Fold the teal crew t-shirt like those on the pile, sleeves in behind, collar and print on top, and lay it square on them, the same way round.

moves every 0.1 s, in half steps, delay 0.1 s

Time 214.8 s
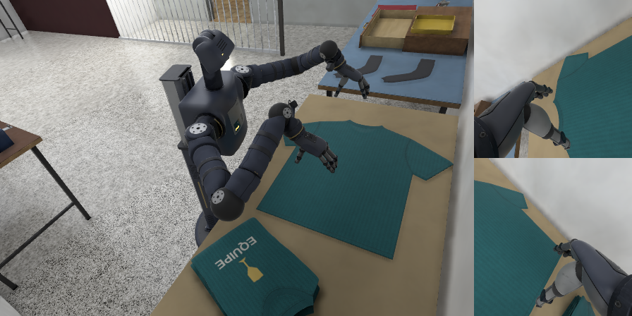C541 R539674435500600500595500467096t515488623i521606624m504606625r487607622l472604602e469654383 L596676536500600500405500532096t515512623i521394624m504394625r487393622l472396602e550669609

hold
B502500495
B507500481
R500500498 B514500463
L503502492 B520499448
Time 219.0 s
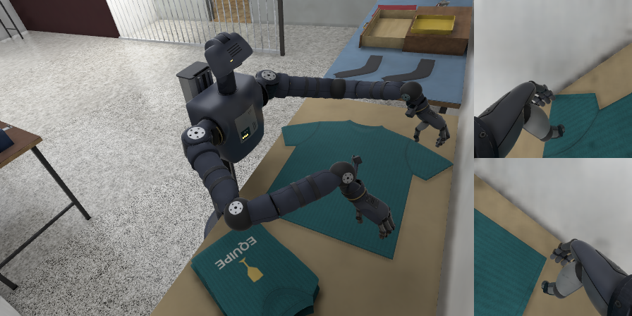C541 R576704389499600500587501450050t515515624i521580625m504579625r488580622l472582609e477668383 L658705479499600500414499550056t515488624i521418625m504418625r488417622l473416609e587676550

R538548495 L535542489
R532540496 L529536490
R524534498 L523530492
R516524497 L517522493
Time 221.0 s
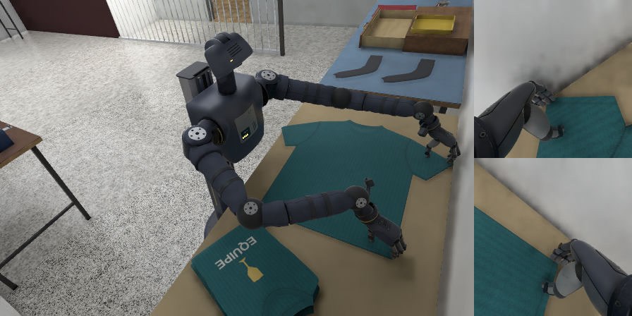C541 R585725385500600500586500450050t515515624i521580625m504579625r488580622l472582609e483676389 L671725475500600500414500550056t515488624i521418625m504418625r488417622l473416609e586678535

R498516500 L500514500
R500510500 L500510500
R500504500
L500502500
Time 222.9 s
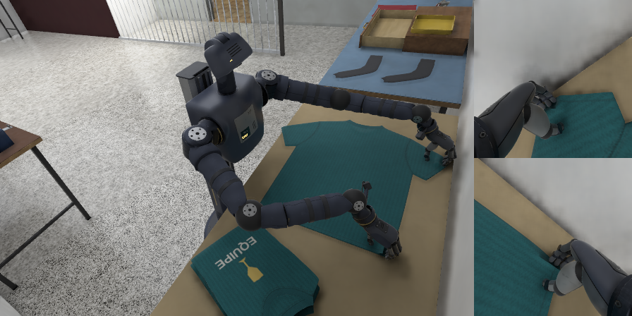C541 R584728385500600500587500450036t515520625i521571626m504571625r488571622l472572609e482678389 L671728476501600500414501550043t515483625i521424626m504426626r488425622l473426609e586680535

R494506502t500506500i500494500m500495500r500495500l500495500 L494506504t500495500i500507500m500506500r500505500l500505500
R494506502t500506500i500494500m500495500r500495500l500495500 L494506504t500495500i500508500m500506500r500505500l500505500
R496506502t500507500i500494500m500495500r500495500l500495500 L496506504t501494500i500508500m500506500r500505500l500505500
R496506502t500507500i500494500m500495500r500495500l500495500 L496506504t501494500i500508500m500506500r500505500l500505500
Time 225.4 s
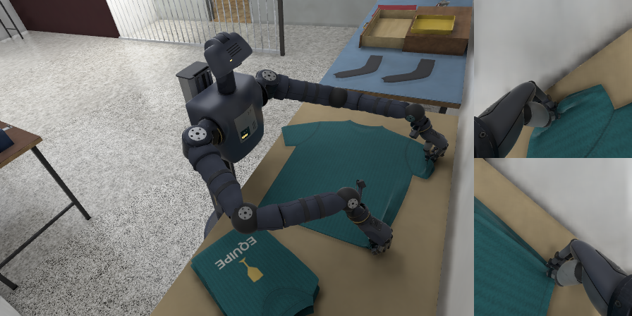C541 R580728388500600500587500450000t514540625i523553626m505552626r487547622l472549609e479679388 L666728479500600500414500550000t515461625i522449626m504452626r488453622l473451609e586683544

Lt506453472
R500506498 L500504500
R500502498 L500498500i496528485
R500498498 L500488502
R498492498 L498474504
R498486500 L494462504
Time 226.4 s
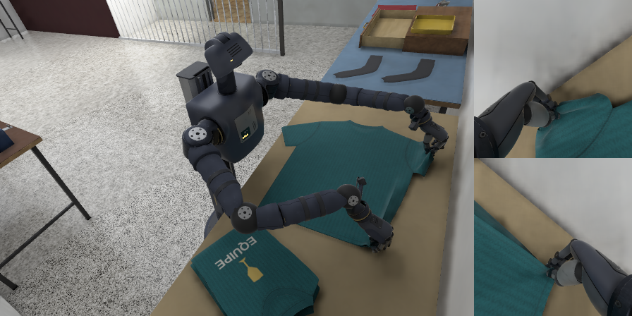C541 R580724388500600500587500450000t514540624i523553626m505552626r487547622l472549609e479677387 L664718480500600500414500550000t515461625i522448626m503452625r488453622l473451609e586680548

R490478505496500494500 L473450516496500494500
R489480507497500492500 L471452516496500494500
R487484507497500492500e481492489 L469454518496502494500
R487484507496500494500 L466458520496504494500
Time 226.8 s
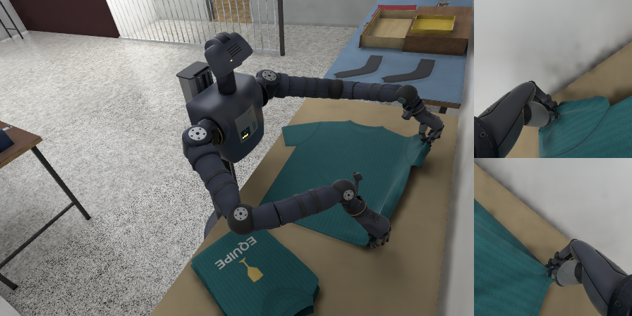C541 R578720389504600497586495450000t514540624i523553626m505552626r487547622l472549609e476677385 L658707483505600498414505550000t515461625i522448626m503452625r488453622l473451609e586679557

R485484507496500494500 L462460523496504494500
R485488509495500492500 L460462523496506496500
R483490509495500490500 L458466523496506496500
R483490509495500492500 L456472525496506494500e486488555
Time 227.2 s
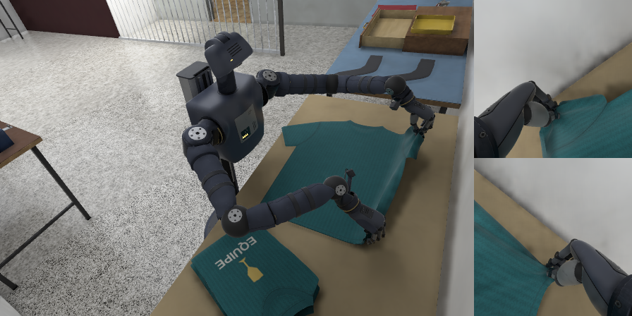C541 R576716390510599494586488450000t514540624i523553626m505552626r487547622l472549609e472676383 L651698488510599494416511553000t515461625i522448626m503452625r488453622l473451609e584677568

R485490509495500492500 L456476525496506494500
R485492509497500492500 L458482525496506496500
R487494507496500494500 L464486521496504498500
R490498505498500496500 L471490518496502498500
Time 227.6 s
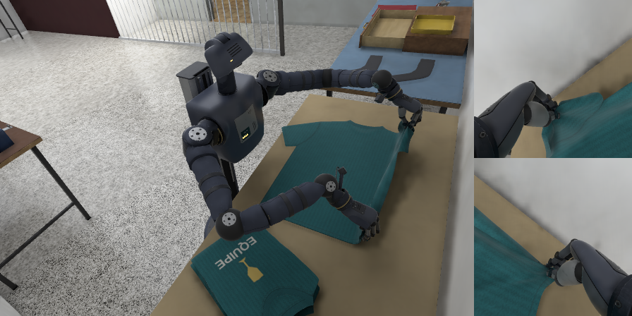C541 R573714392517598490585481451000t514540624i523553626m505552626r487547622l472549609e467677381 L642693493514599491419517556000t515461625i522448626m503452625r488453622l473451609e581675579

R492500505498500498500 L477494512498502498500
R494500502498500498500 L485498507
hold
hold
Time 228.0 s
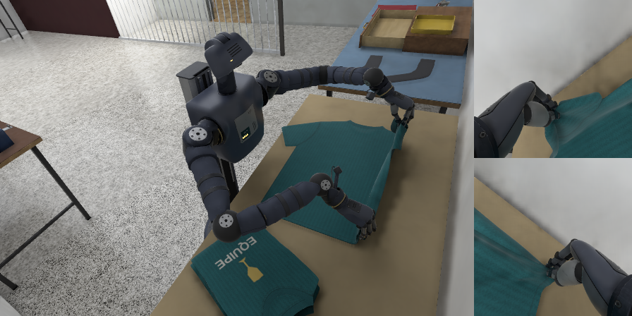C541 R571714393519598489584478451000t514540624i523553626m505552626r487547622l472549609e465678381 L637691496516598489420519556000t515461625i522448626m503452625r488453622l473451609e578674585

hold
L500498500
R500498500
hold
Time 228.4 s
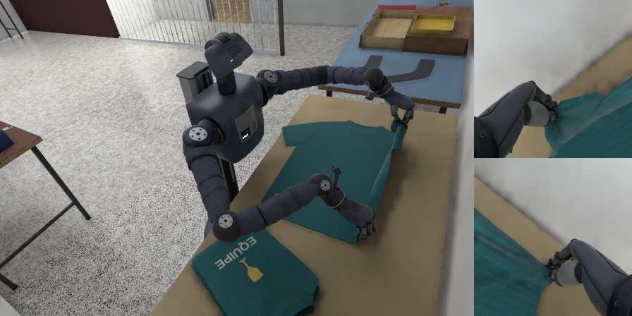C541 R571714393519597489584478451000t514540624i523553626m505552626r487547622l472549609e465678381 L637691496516598489420519556000t515461625i522448626m503452625r488453622l473451609e578674585

hold
R500500500
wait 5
R498500502500500498500 L496500504498502498500
R496500502498500496500 L489500507
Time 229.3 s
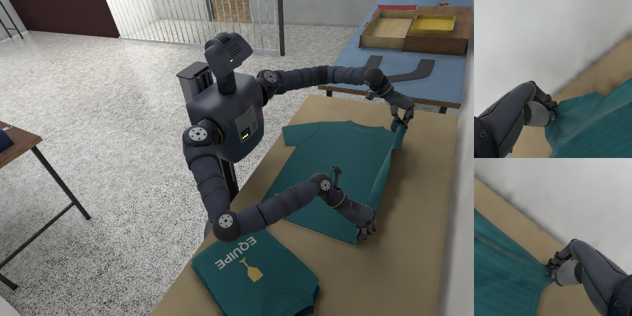C541 R571714393519597489584478451000t514540624i523553626m505552626r487547622l472549609e465678381 L637691496516598489420519556000t515460625i522448626m503452625r488453622l473451609e578674585

R492500501496500494500 L481500513496502496500
R490500503495500492500 L475500516495502492500
R490500505493500487500 L468500520493504489500
R487500507491500485500 L464502523491504489500
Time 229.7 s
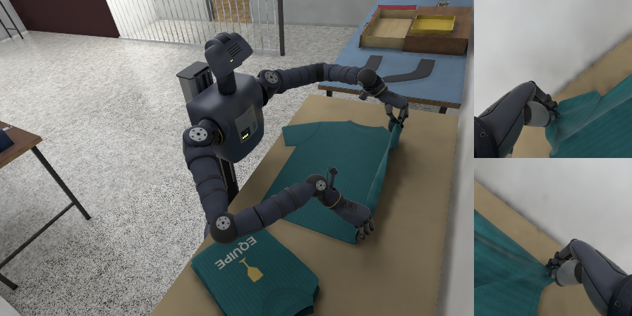C541 R570714393525596486583471452000t514541624i523553626m505552626r487547622l472549609e463679380 L632691498520597486422525557000t515460625i522448626m503452625r488453622l473451609e575673590

R485502507491500485500 L462502525491506489500
R485502507491500485500 L460502525491506489500
R486502505491500483500e476512498 L460506525491506489500
R486502505491500483500 L460512525491506489500
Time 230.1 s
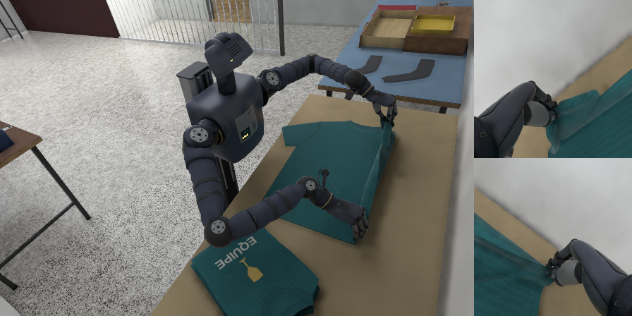C541 R567714394535591479579459454000t514541624i523553626m505552626r487547622l472549609e458682380 L624692503528594478427535558000t515460625i522448626m503452625r488453622l473451609e567666603

R485504507491500483500 L460516525491506489500
R485506507491500485500 L462518525491506489500
R486506505491500485500 L462522525491506489500
R488506505491500483500 L464524523491506489500
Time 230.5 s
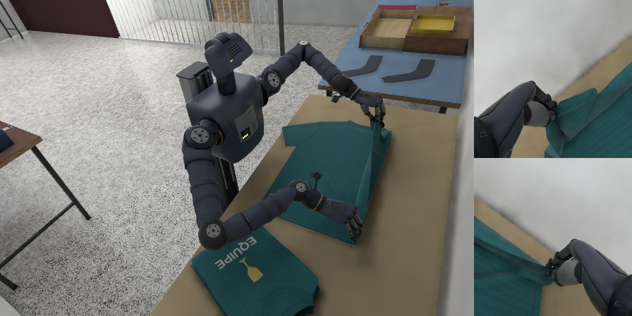C541 R565714396546585473573447458000t514541624i523553626m505552626r487547622l472549609e453686380 L616695509535589471433545558000t515460625i522448626m503452625r488453622l473451609e558653612

R488508505491500483500 L464526521491506491500
R488510505491500485500 L466528522492506493500
R487510507491500485500 L470530520492504493500
R487512507493500487500 L473532518492504493500
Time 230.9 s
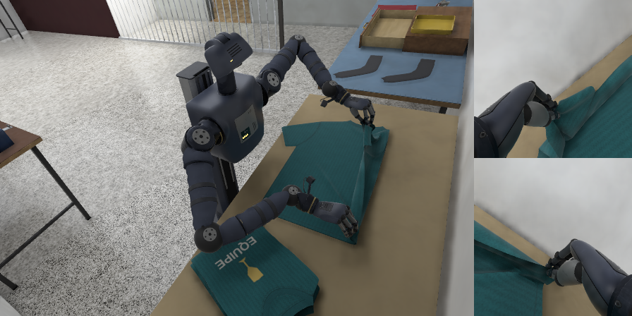C541 R563716396554578469567437461000t514541624i523553626m505552626r487547622l472549609e448691382 L610700513538585464438552558000t515460625i522448626m503452625r488453622l473451609e551645616

R490512505493500489500 L477530514494506494500
R492510503495500490500e490510505 L479526512496504496500
R494508502497500492500 L485520509498502496500
R494504502 L492512505498502498500
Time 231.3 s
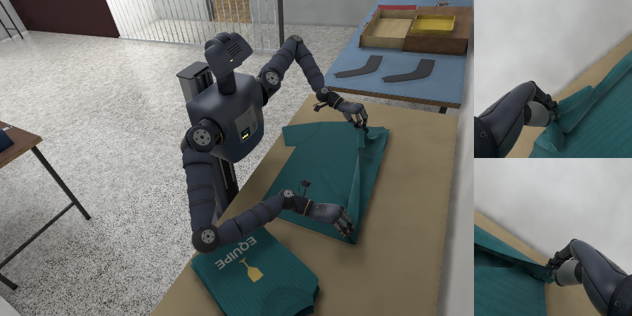C541 R560718398561571465561429465000t514541624i523553626m505553626r487547622l472549609e445694383 L604707516541582459442558557000t515460625i522448626m503452625r488453622l473451609e548646618

L498506502
R500500500
hold
hold
hold
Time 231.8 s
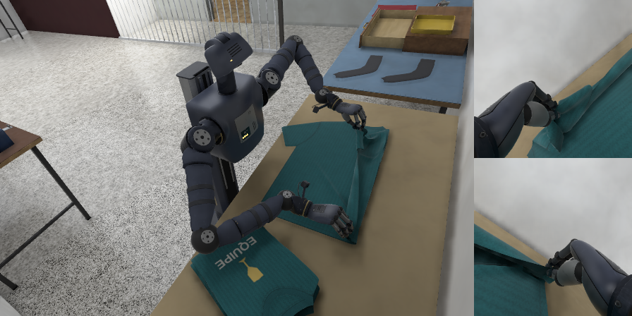C541 R560718398562570464561429465000t514541624i523553626m505553626r487547622l472549609e445695384 L604708516541581458443559557000t515460625i522448626m503452625r488453622l473451609e548646618

hold
R500502500 L498504500
R498504500 L498510500
R498506500 L498520502
R498508500 L498526502
R498510502 L496528502
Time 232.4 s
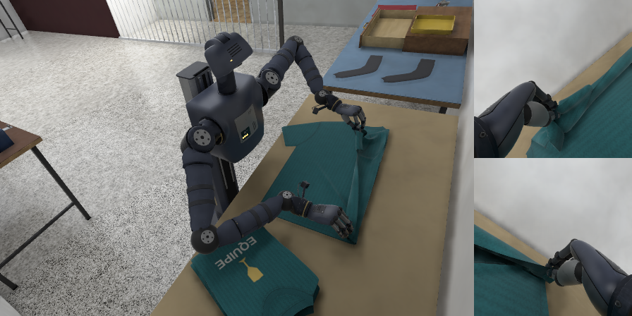C541 R560719398562570464561429465000t514541624i523553626m505553626r487547622l472549609e444695384 L603710517541581458443559557000t515460625i522448626m503452625r488453622l473451609e548647618

R498510502 L496528502
R498508500 L494528502
R498508500 L494528502
R498510502 L494528504
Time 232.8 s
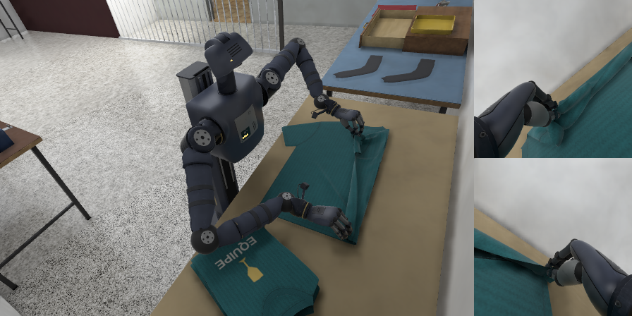C541 R560721398562570464561429465000t514541624i523553626m505553626r487547622l472549609e444696384 L602716517541581458443559558000t515460625i522448626m503452625r488453622l473451609e551650617

R498510502 L494526504
R498506500 L494520502
R500504500 L496514502
hold
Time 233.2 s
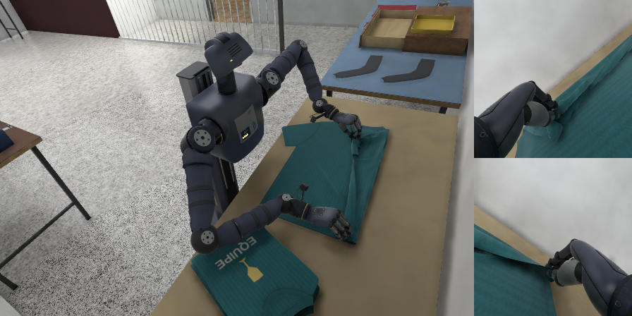C541 R559723398562570465561429465000t514541624i523553626m505553626r487547622l472549609e444697385 L601722517541581458443559557000t515460625i522448626m503452625r488453622l473451609e552652616

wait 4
L498500500
hold
hold
hold
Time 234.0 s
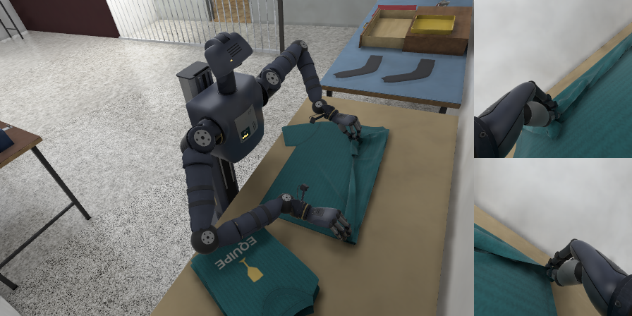C541 R559723398562570464561429465000t514541624i523553626m505553626r487547622l472549609e444697385 L601723518541581458443559558000t515460625i522448626m503452625r488453622l473451609e553652616

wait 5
L504494496
L510488495502498500500
L517480491
L523474486502498502500
L529466482504496504500
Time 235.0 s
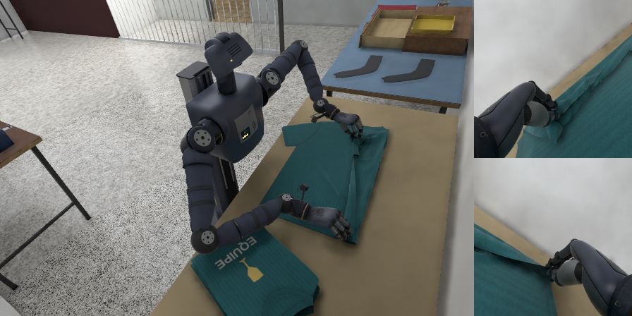C541 R559723398562570464561429465000t514541624i523553626m505553626r487547622l472549609e444697385 L603720517541581459442558557000t515460625i522448626m503452625r488453622l473451609e553652616

L534460478504494504500
L538458477506494504500
L538460477506494504500
L538458477506494504500
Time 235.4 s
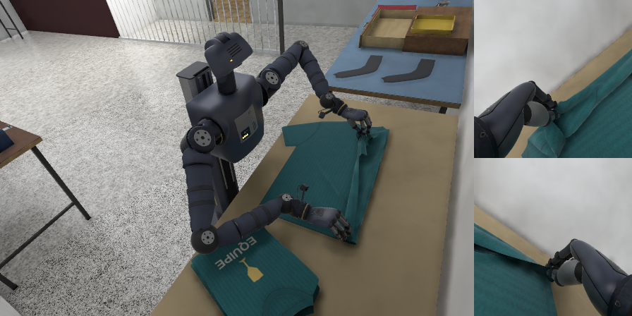C541 R559723398562570464561429465000t514541624i523553626m505553626r487547622l472549609e444697385 L610713512540584463438554557000t515460625i522448626m503452625r488453622l473451609e555653614

L538456477504494506500
L540456477506494506500
L540458477506494506500
L540466475506494506500
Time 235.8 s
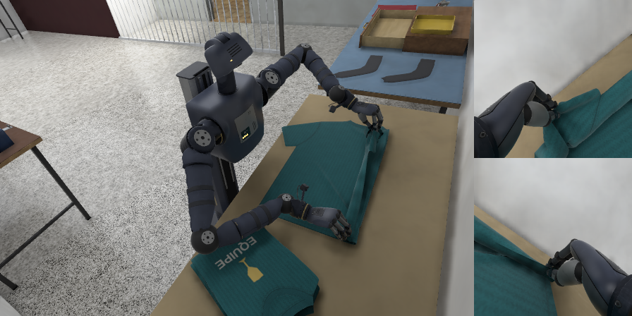C541 R559723398562570464561429465000t514541624i523553626m505553626r487547622l472549609e444697385 L617705508538587468434550556000t515460625i522448626m503452625r488453622l473451609e559656611

L542474475506494506500
L544484473506496506500
L546490473506496506500
L542494475506496506500
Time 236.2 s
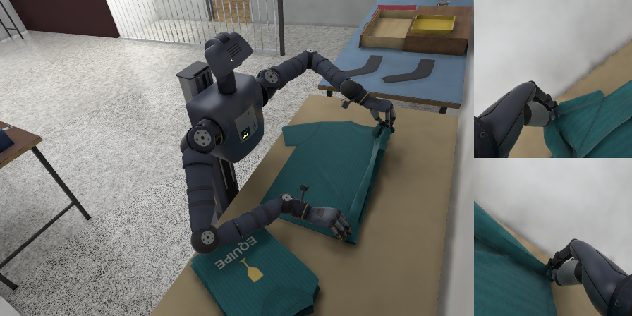C541 R559723398562570464561429465000t514541624i523553626m505553626r487547622l472549609e444697385 L626698503535590473429544555000t515460625i522448626m503452625r488453622l473451609e566662605

L536496479504496506500
R498500500 L527498484504496504500
L519498489
hold
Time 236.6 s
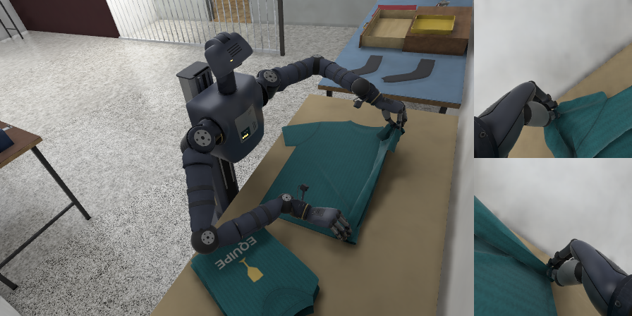C541 R559723398562570464561429465000t514541624i523553626m505553626r487547622l472549609e444697385 L635697498530592477426538555000t515460625i522448626m503452625r488453622l473451609e572666597

hold
hold
L500500500
hold
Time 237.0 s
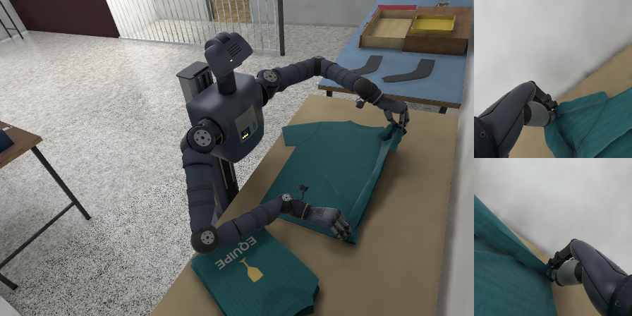C541 R559723398562570464561429465000t514541624i523553626m505553626r487547622l472549609e444697385 L636697497530593478425538555000t515460625i522448626m503452625r488453622l473451609e573667596

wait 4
L506500494
L513500487502498502500
L522498480e518500475
L528498474502498502500e523506464
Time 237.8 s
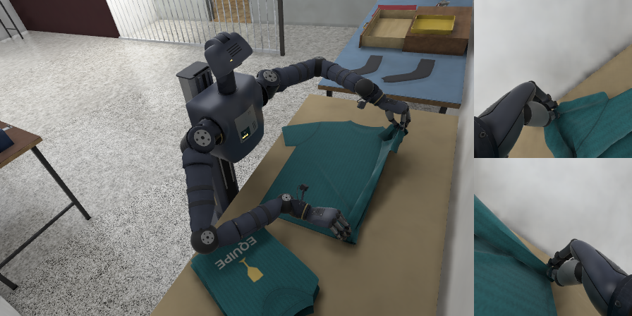C541 R559723398562570464561429465000t514541624i523553626m505553626r487547622l472549609e444697385 L638697496530593478425537555000t515460625i522448626m503452625r488453622l473451609e574668594

L532498472502498504500e523512460
L530502474504498504500e521510461
L528506476504498502500
L526512476502498502500
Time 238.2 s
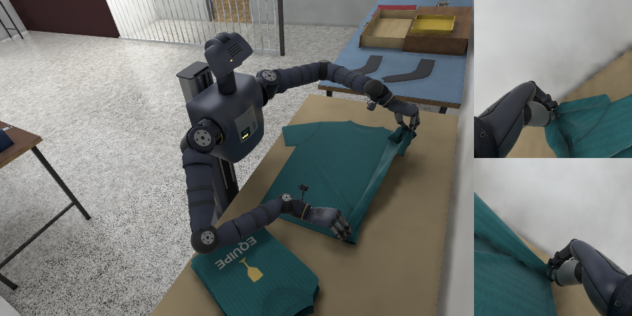C541 R559723398562570464561429465000t514541624i523553626m505553626r487547622l472549609e444697385 L644697490527594480423534554000t515460625i522448626m503452625r488453622l473451609e579669586

L522514480502498504500
L515512485502498502500
hold
hold
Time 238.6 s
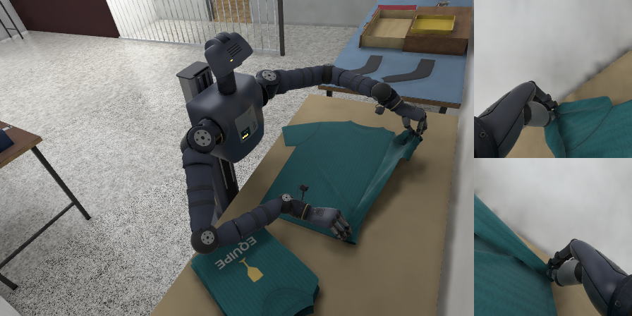C541 R559723398562570464561429465000t514541624i523553626m505553626r487547622l472549609e444697385 L648700486525595482422531554000t515460625i522448626m503452625r488453622l473451609e582671579

hold
L500500500
hold
hold
hold
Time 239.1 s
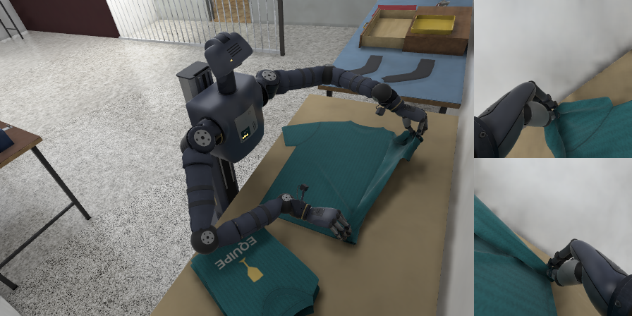C541 R559723398562570464561429465000t514541624i523553626m505553626r487547622l472549609e444697385 L649701485526595483422531554000t515460625i522448626m503452625r488453622l473451609e582671579

hold
L496496504
L491494507
L485492515498500498500
L479490518496502496500
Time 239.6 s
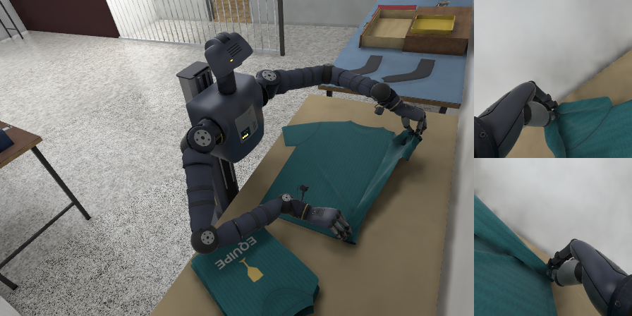C541 R559723398562570464561429465000t514541624i523553626m505553626r487547622l472549609e444697385 L647700486526595482422531554000t515460625i522448626m503452625r488453622l473451609e581671580

L472488522496504494500
L466490527494504494500
L459494533494504494500
L457498535495504492500
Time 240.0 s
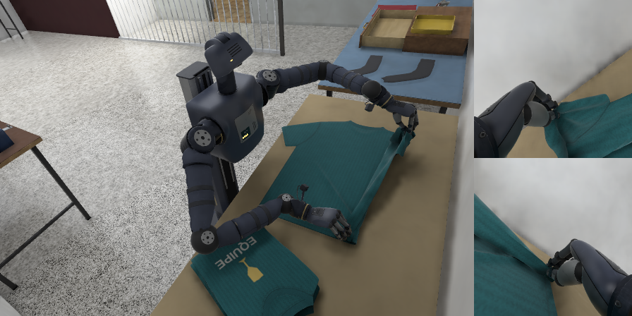C541 R559723398562570465561429465000t514541624i523553626m505553626r487547622l472549609e444697385 L641698492530593478425537554000t515460625i522448626m503452625r488453622l473451609e577669588

L455504535495506492500
L453510535494506494500
L451516532494506494500
L453520533494506494500
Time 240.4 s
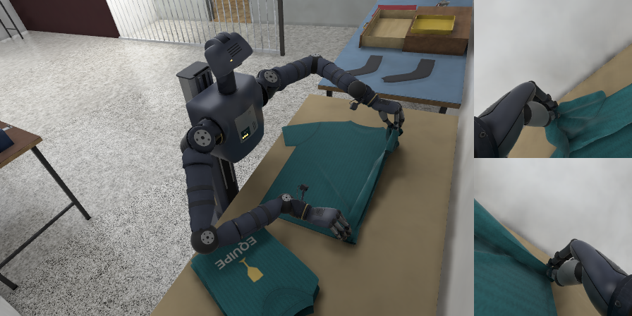C541 R559723398562570465561429465000t514541624i523553626m505553626r487547622l472549609e444697385 L632699499535590473429544555000t515460625i522448626m503452625r488453622l473451609e570665600

L455522533494506494500
L456524529494504494500
L454528527494504494500
L454530527494504496500
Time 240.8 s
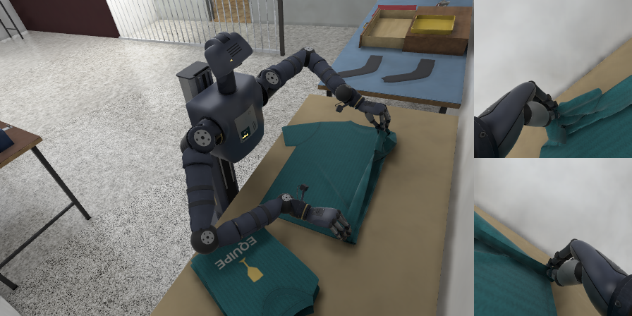C541 R559723398562570464561429465000t514541624i523553626m505553626r487547622l472549609e444697385 L622704506539587468434550556000t515460625i522448626m503452625r488453622l473451609e562659609

L456532527496506496500
L456532527496506496500
L456534525496506496500
L458534525494508496500
